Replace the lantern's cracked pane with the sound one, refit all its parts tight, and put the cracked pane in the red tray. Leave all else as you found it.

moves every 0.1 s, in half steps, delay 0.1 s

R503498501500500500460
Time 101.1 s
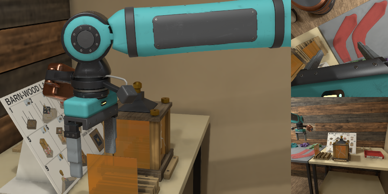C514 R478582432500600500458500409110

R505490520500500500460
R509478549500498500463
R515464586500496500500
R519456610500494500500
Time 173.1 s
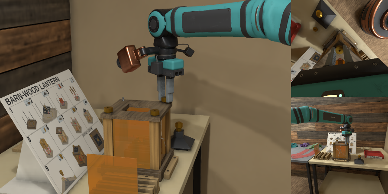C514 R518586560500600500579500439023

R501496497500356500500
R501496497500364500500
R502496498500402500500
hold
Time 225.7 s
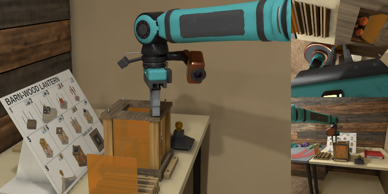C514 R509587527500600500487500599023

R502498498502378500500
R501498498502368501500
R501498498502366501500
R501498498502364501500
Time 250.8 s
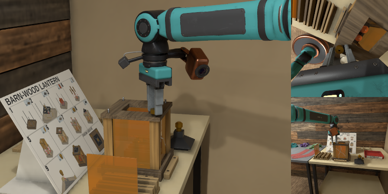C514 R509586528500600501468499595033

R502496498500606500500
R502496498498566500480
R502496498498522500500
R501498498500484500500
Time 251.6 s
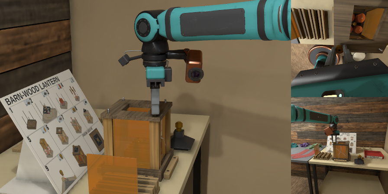C514 R509586528500600500480500598023

R500496498500360498500
R501496498501360498500
R501496498501358498500
R501496499500358500500
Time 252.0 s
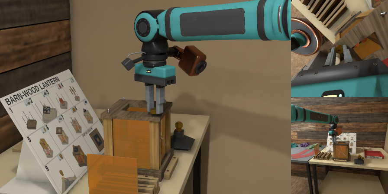C514 R509586528500600500421500561023

R501496497500358500500
R501496497500360500500
R502496498500360500500
R502496496500360500500
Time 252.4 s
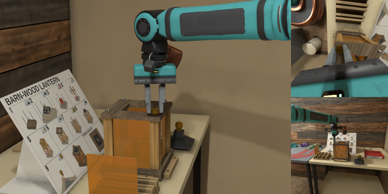C514 R509586528500600500403500475023

R503494497500358498500
R502494496501358498500
R502494497501358498500
R503494497500360500500
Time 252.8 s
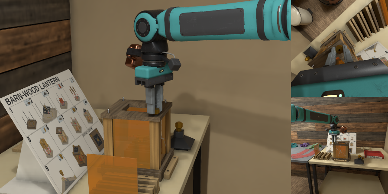C514 R509586528500600500452500412023

R504494498500360500500
R503494497500360500500
R504494498500358500500
R502494498500358500500
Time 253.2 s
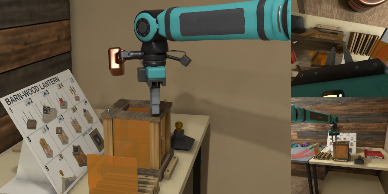C514 R509586527500600500531500405023

R503494499500358500500
R503496499501360498500
R501496499500360497500
R502496499500360497500
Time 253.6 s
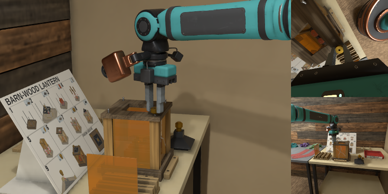C514 R509585527500600501590501457023

R502496499499358498500
R502496500500366498500
R502496498500404500500
R502498498500448500500
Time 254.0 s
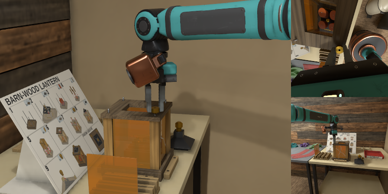C514 R509585528500600500597500524023

R501498498
hold
hold
hold
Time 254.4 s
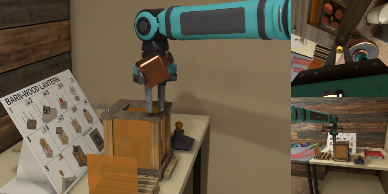C514 R509585528500600500593500538023

R503478499
R503458499500502500500
R503440503500510500500
R503436514500522500500
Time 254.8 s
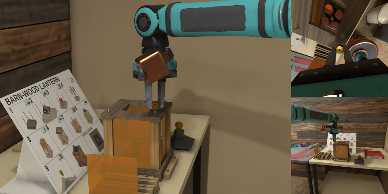C514 R509580528500600500593500537023

R505444547500544500500
R509458580500562500500
R511480612500578500500
R513498627500586500500
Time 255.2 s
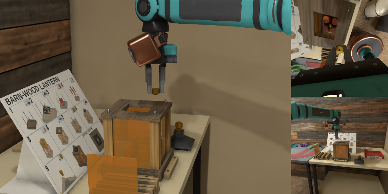C514 R510573536500600500599500513023

R514514633502590500500
R513524633502590500500
R515534632502590500500
R513542629502590499500
